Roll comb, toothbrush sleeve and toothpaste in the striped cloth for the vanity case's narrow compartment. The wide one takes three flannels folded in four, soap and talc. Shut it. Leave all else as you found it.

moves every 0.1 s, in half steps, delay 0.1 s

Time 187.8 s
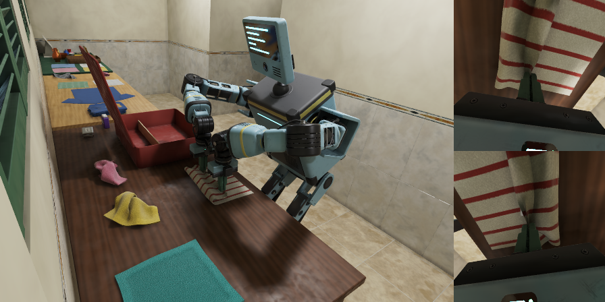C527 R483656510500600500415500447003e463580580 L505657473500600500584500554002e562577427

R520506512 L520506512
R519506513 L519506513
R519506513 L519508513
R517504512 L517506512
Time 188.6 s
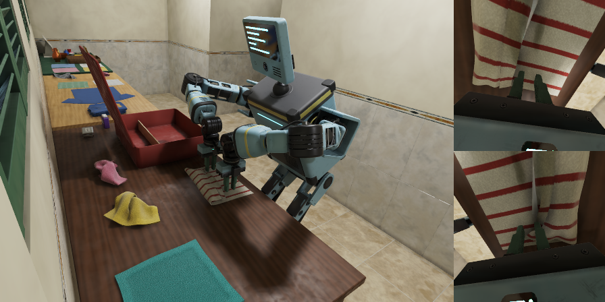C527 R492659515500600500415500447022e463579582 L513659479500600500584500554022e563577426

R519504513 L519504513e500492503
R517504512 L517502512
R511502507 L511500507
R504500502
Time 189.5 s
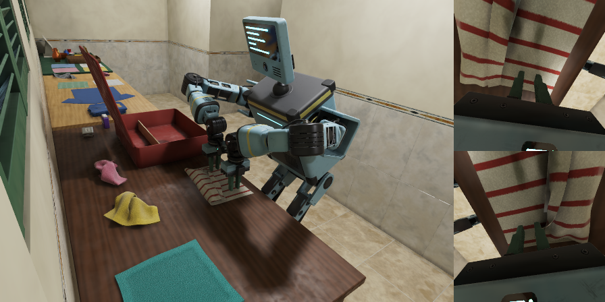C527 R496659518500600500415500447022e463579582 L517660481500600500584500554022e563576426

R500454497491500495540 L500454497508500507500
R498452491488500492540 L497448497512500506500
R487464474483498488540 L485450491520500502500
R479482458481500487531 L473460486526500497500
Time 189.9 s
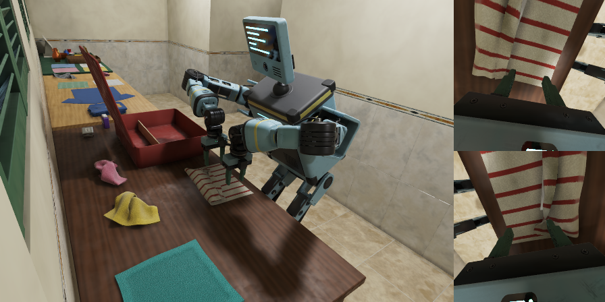C527 R495650516505600492416500446076e463576587 L517649481495600507584500554055e570573423

R474494449483500488500 L462472479529498495500
R473496447487500490500 L457480476529496492500e504522492
R473498447488500492500 L456486474525496490500
R473498447488500492500 L454490475524498491500
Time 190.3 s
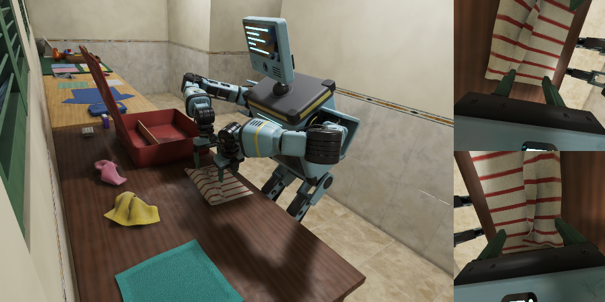C527 R489648505513597480416500446100e462580589 L508643476500596528583484554055e574577420

R473498447488500492500e501514482 L457494478524498491500
R474502452489500493500 L461494480521498491500
R482520468492502496500 L469496484515498493500
R493540485 L477498488511498494500
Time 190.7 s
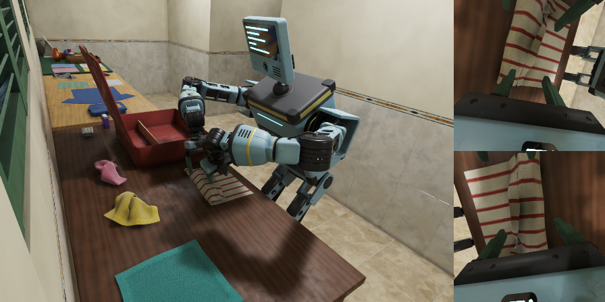C527 R483649494518594472416500446100e462584585 L499642471506590543580470551055e569583421

R499546496 L488500494
R500544500 L496500498502500499500
R500536500 L500500500
R500528500
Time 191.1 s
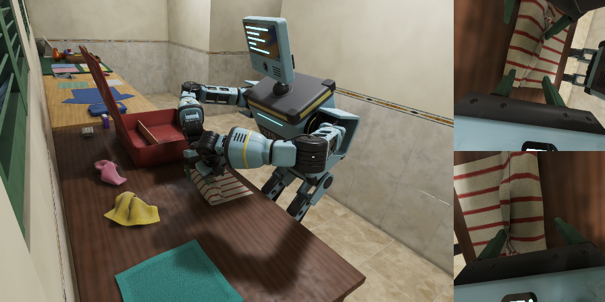C527 R483658493519594471415500447100e461590583 L497642470508588546580466550055e566586422

R500522500
hold
R500498500
hold
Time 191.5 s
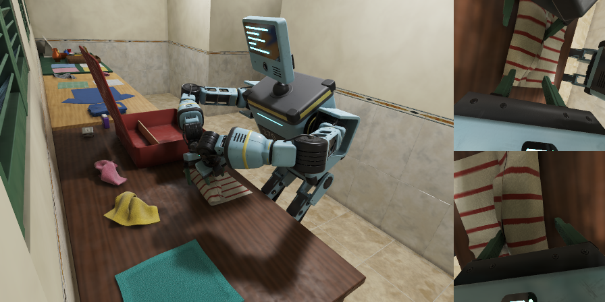C527 R483661493518594472415500447100e461592583 L497642470508588546580466550055e566586422

hold
R500500500500500500497
hold
R500500500500500500497
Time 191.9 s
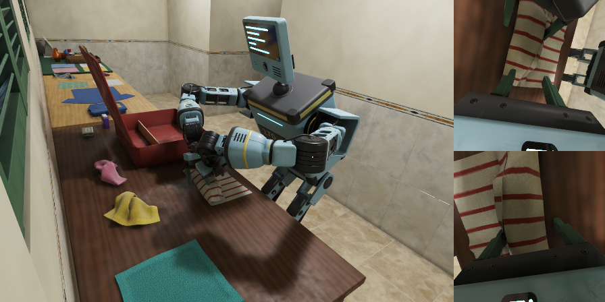C527 R483661493518594471415500447097e461592583 L497642470508588546580466550055e566586422

hold
R500500500500500500497
hold
R500500500500500500497
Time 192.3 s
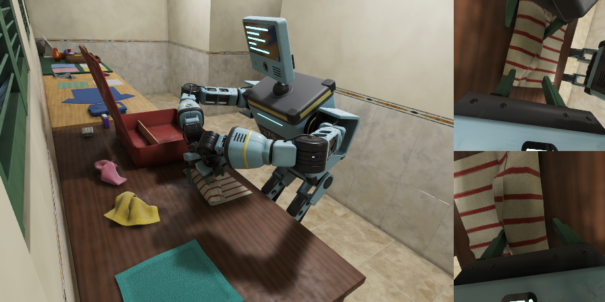C527 R483661493518594471416500447091e461592583 L497642470508588546580466550055e566586422

hold
R500500500500500500497
hold
R500500500500500500497
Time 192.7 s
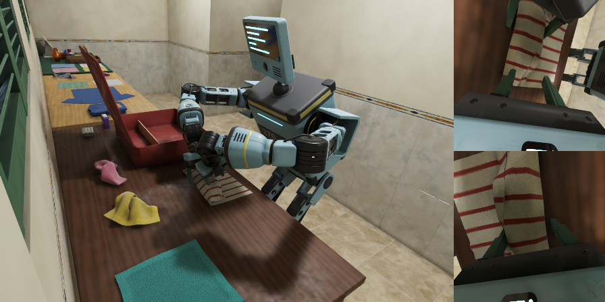C527 R483661493518594471416500447085e461592583 L497642470508588546580466550055e566586422

hold
R500500500500500500497
hold
R500500500500500500497
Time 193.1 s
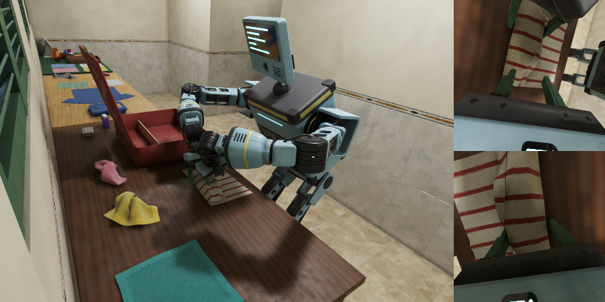C527 R483661493518594471416500447079e461592583 L497642470508588546580466550055e566586422

hold
R500500500500500500497
hold
R500500500500500500497
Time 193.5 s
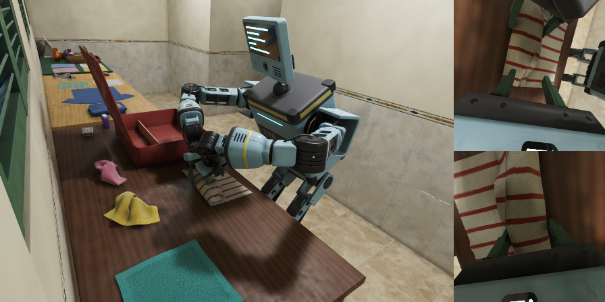C527 R483661494518594472416500446073e461592583 L497642470508588546580466550055e566586422

hold
R500500500500500500497
hold
R500500500500500500497
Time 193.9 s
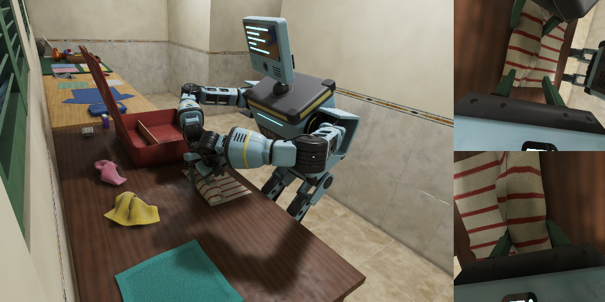C527 R483661494518594472416500446067e461592583 L497642470508588546580466550055e566586422

hold
R498500501500500500497
hold
R500500500500500500497
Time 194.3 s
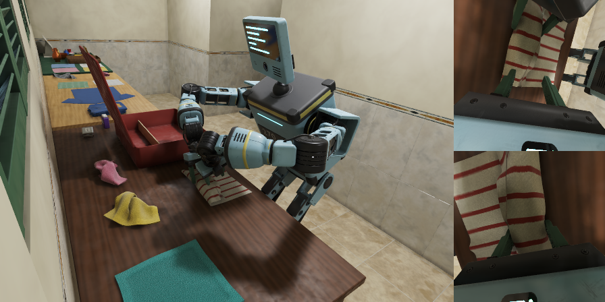C527 R483661494518594472416500446061e461592583 L497642470508588546580466550055e566586422

hold
R500500500500500500497
hold
R500500500500500500497
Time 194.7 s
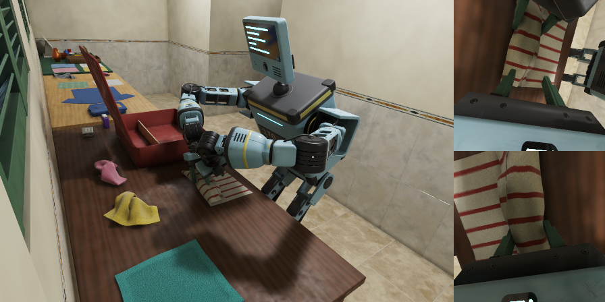C527 R483661494518594471416500446055e461592583 L497642470508588546580466550055e566586422

hold
R500502500500500500497
hold
hold
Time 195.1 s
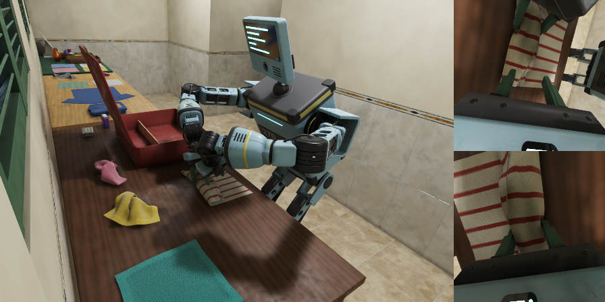C527 R483661493518594471416500446052e461592583 L497642470508588546580466550055e566586422

hold
R500500500497500505497e500490503
R500496500492500512500e499482508
R500494500488500517500
R499490498486500521500
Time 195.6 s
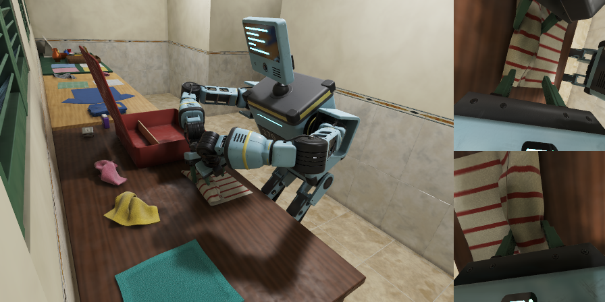C527 R483660494514594468416494447051e461590584 L497642470508588546580466550055e566586422

R500490500486500521500
R500490500485500523500
R502490499485500523500
R500490500485500523500
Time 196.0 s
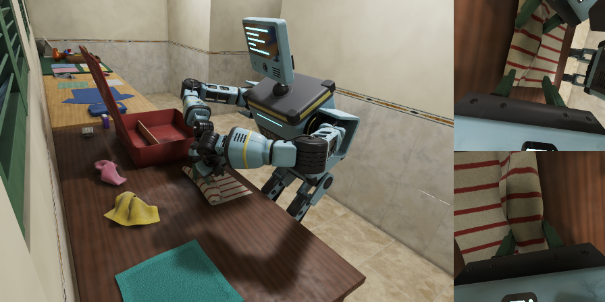C527 R483659494498591459418475448051e461587586 L497642470508588546580466550055e566586422

R501492502485500523497e499490506
R501492502485500523500
R503492500485500523500
R501494502485500523500
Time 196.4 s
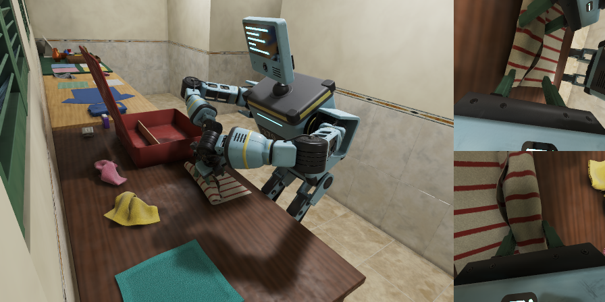C527 R483657494483584449424456452051e461585587 L497641470508588546580466550055e566586422

R501492502485500523500
R501492502485500523500
R503494500485500523500
R504496502485500523500
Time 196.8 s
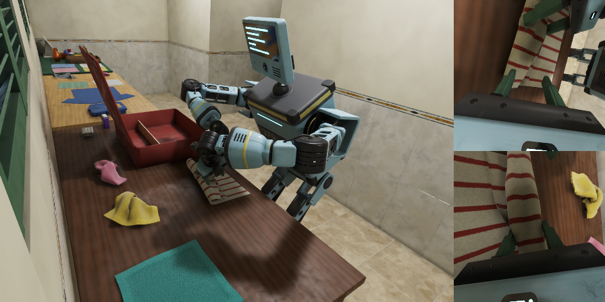C527 R483655494469574440434439458051e461589587 L497642470508588546580466550055e566586422

R503494500485500523500
R501494502485500523500
R503494503485500523500e503520487
R504494502485500523500
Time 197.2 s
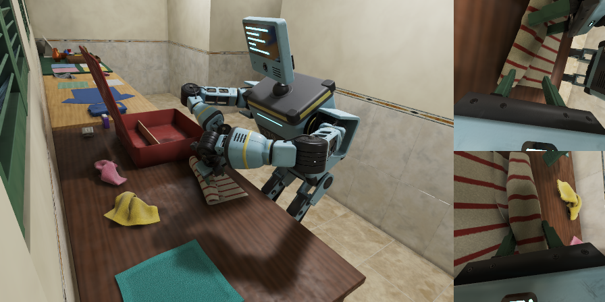C527 R484654494458561433446424465051e461594586 L497642470508588546580466550055e566586422

R503494500485500523500
R501496502484500521500
R503496503485500520500
R504498502487500519500
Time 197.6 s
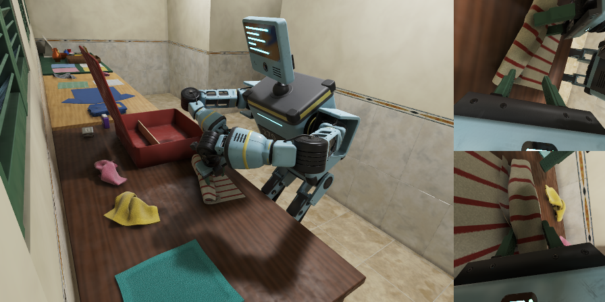C527 R485653495449545427460412474051e461599583 L497642470508588546580466550055e566586422

R503498500490500516500e503514487
R501498502493500511500
R501498502495500507497
R502500499498500501500
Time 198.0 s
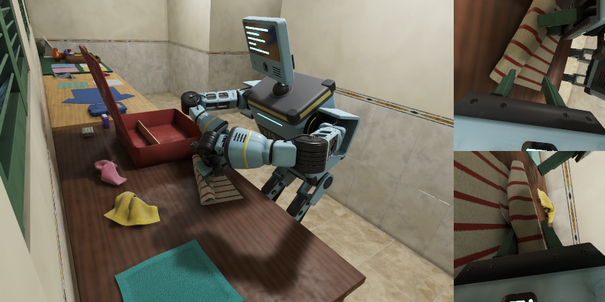C527 R485653495444533424470406481048e462603581 L497642470508588546580466550055e566586422

R500500500500500500497
R500500500
R500502500500500500497
hold
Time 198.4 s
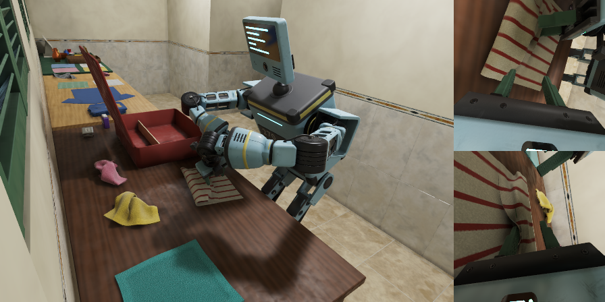C527 R485652495444532423471406482043e462603581 L497642470508588546580466550055e566586422

R500500500500500500497
hold
R500498500500500500497
hold
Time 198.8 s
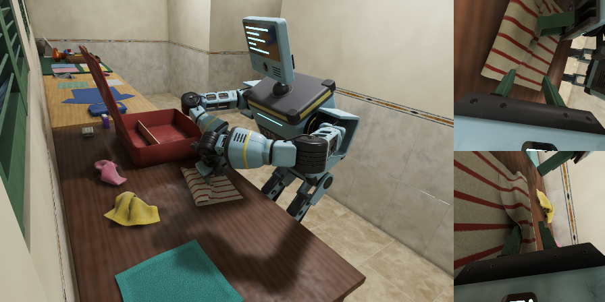C527 R485653495444532423471406482037e462603581 L497642470508588546580466550055e566586422

R500500500500500500497
hold
R500500500500500500497
R500500500
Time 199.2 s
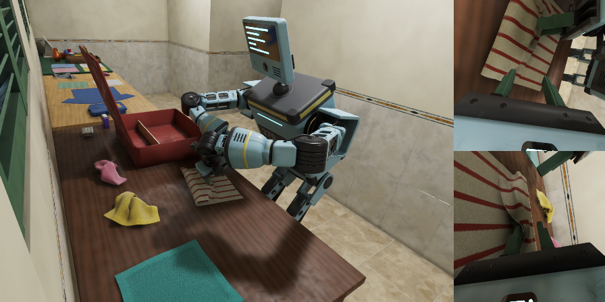C527 R485652495444532423471406482031e462603581 L497642470508588546580466550055e566586422

R500500500500500500497
hold
R500500500500500500497
hold
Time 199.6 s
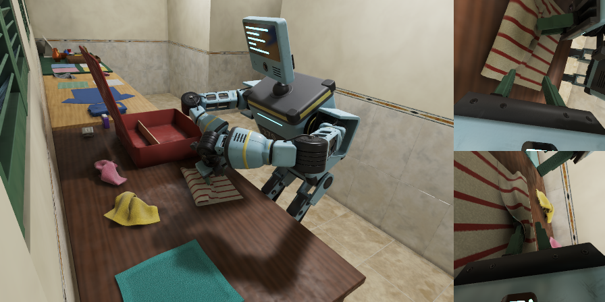C527 R485652495444532423471406482025e462603581 L497642470508588546580466550055e566586422

R500500500500500500497
hold
R500500500500500500497
hold
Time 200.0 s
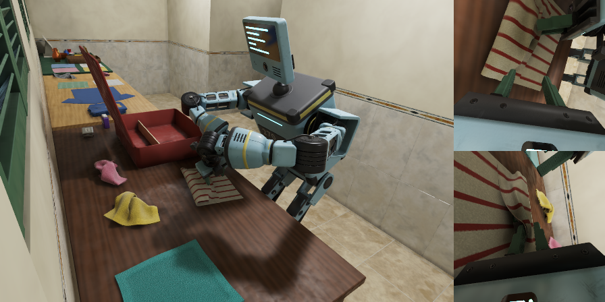C527 R485652495444532423471406482019e462603581 L497642470508588546580466550055e566586422

R500500500500500500497
hold
R500500500500500500497
hold
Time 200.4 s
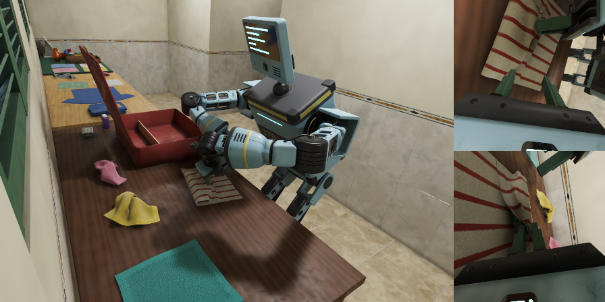C527 R485652495444532423471406482013e462603581 L497642470508588546580466550055e566586422

R500500500500500500497
hold
R500500500500500500497
R500500500500500500540
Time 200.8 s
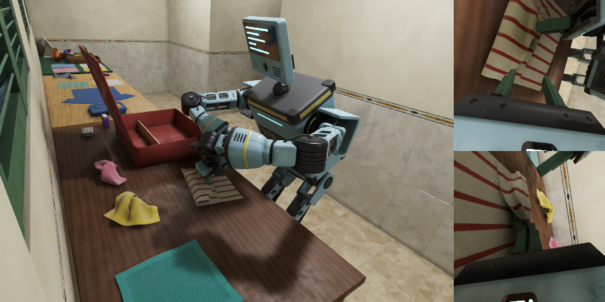C527 R485652495444532423471406482005e462603581 L497642470508588546580466550055e566586422

R500500500500500500540
R500500500500500500538
hold
hold
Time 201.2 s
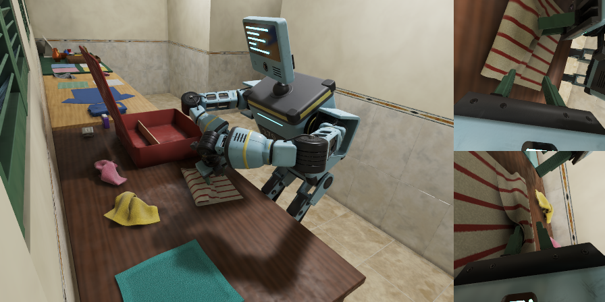C527 R486652495444532423471406482037e462603581 L497642470508588546580466550055e566586422

hold
hold
hold
R506500508505500493500
R513498516511500486500
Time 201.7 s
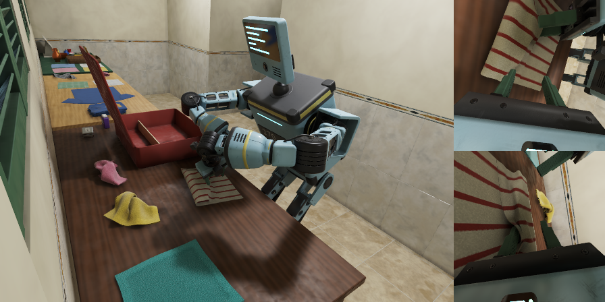C527 R486653495444533424471406481046e462603581 L497642470508588546580466550055e566586422

R516496520515500477500
R518496522517502473500
R516494520519502472500e495466519
R515492519519500472500e496460521
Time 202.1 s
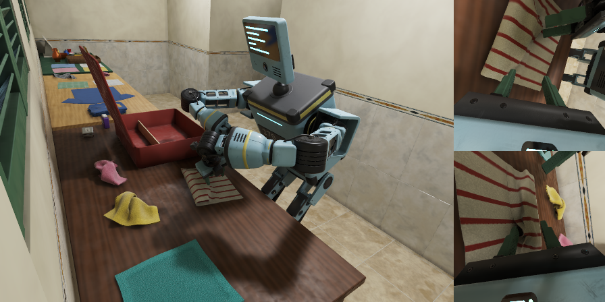C527 R489652500451550429455416472046e461600585 L497642470508588546580466550055e566586422

R511488517519498472500e499454524
R508488517520500471500e499458527
R505486516520500471500
R503484516519500472500
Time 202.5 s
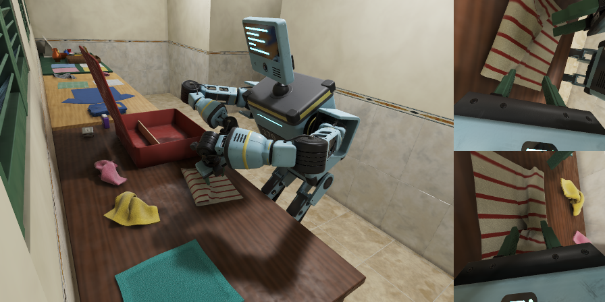C527 R492649503464569437438432461046e460590590 L497642470508588546580466550055e566586422

R500482516519500472500
R496480514520500471500
R489480514520500471500
R480478514519500472500
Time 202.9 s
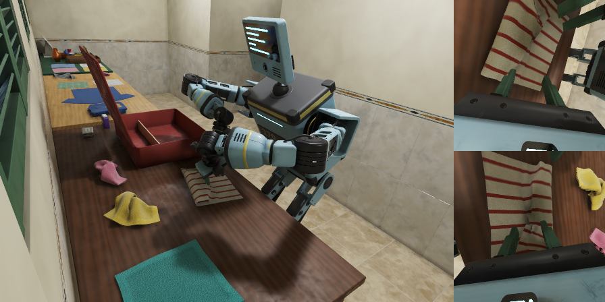C527 R491645506481583447425453453046e461583597 L497642470508588546580466550055e566586422

R472474513519500472500e505474529
R466474512520498471500
R462474510520498474500
R464476509515500477500
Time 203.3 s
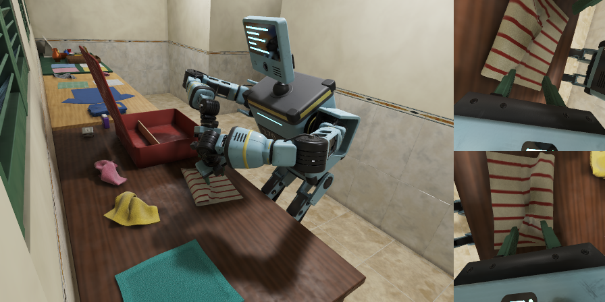C527 R485639509500591459418477448046e462578603 L497642470508588546580466550055e566586422

R471480505512500483500
R478486505510500487500
R490492503505500493500
hold
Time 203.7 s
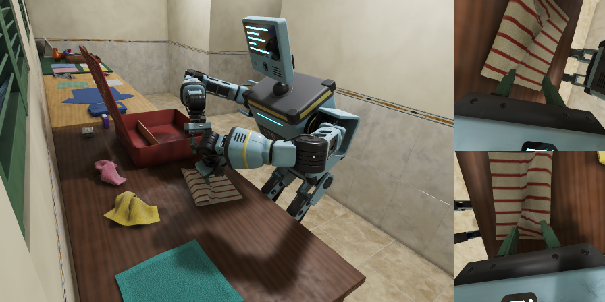C527 R479635510511594467416491447046e462578605 L497642470508588546580466550055e566586422

R500502500500500500500
hold
R501502502500500500495 L503500500498500501495
R512506506506502501500 L511502504493504501500
R526514513513506503495 L521502506484508503495
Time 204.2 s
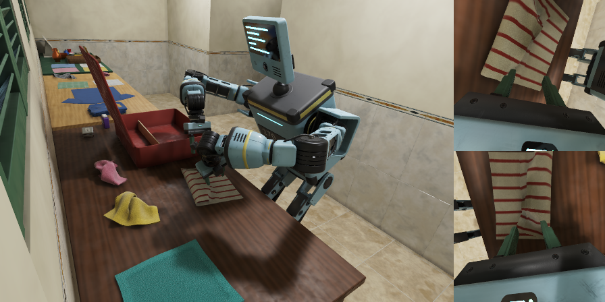C527 R479635511511594467416491447044e462579605 L497642470508588546580467550050e567586422

R538522518518508506495e506476472 L533504512477514506500
R545528520521510506495 L540506514472516507495
R549532522521510506496 L542508517471516508500
R549534522521512506500 L542510520472516510495
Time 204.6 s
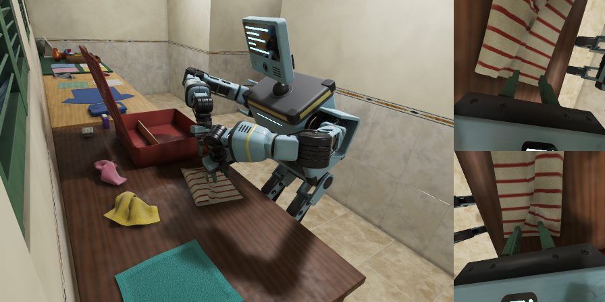C527 R487640514507597478413495451034e462575599 L504643472508595530585478547040e568581422

R546538522521514506500 L541520526473516511500e502468509
R544538519519512505500 L535530528475514510497e490474513
R537536517515510503500 L527534530479510509500
R529532513511510501500 L520534528483508508500
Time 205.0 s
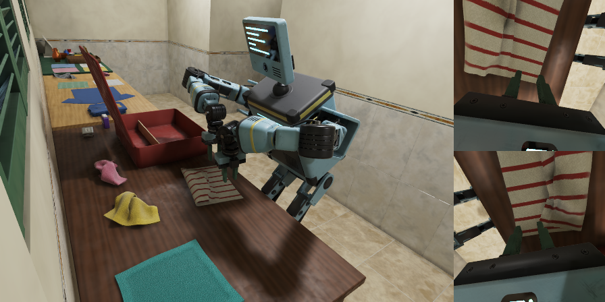C527 R497648518501600493409498459032e463573589 L513647478502600510591494540032e569575423

R520526509508508501500 L516530523488506504500
R515516506505506503500 L508522517491504502500
R510508502 L505512509496502501500
R503504500
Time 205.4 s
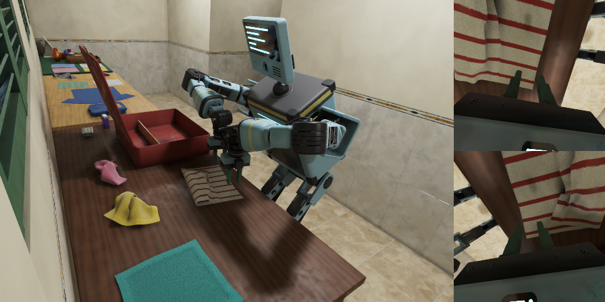C527 R502653520499600499407499464032e464574583 L516653483498600500593502536032e564575426

hold
hold
R500506500 L500506500
R500514500502500499500 L500516500
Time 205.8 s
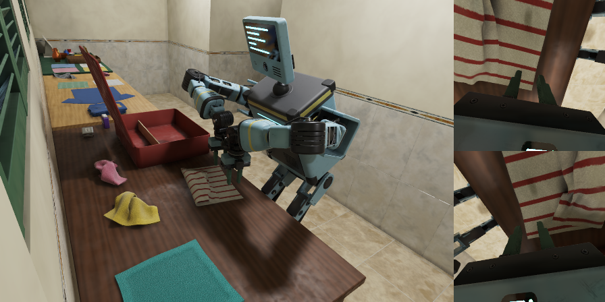C527 R502654520499600500406499465032e464574582 L516654483498600499593502536032e564575426

R499522498e499508493 L499524498
R499526498e499508493 L499526498
R499526498e498512494 L500526500
R500526500e498514494 L500526500
